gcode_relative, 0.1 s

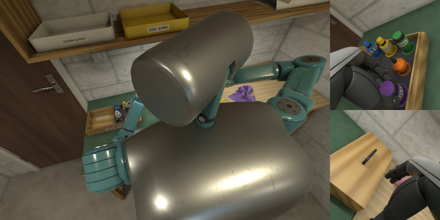R 430 -240 1004, 0 0 -100, 100 0 0, 96, tips 15 -12 123, 21 106 124, 4 106 125. L 559 191 868, 0 0 -100, -72 -70 0, 28, tips 15 -24 124, 22 -66 125, 4 -68 125. Base. Camera -124 124 1609, 65 -14 -75, -27 -96 -6

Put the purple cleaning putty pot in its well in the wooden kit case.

T2 G91 G1 X0.2 Y-0.1 Z-2.6 A0.0 B0.0 C0.0 S13.5
